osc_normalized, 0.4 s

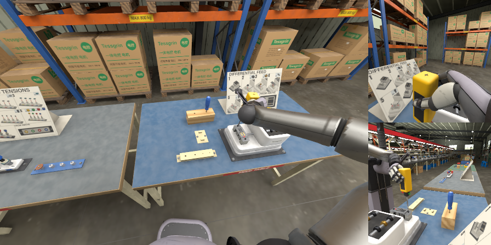R 609 -289 288, 79 2 -61, 19 -95 23, 36, tips 19 14 107, 18 65 107, 2 60 107, -11 56 104. Base. Camera 128 3 654, 67 3 -74, 5 -100 0

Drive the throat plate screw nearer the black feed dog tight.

[0.000, 0.000, 0.000, 0.000, 0.000, 0.000, 0.48, 0.000, 0.000, 0.000, 0.000, 0.000, 0.000, 0.000, 0.000, 0.000, 0.000, 0.000, 0.000, 0.000, 0.000, 0.000]
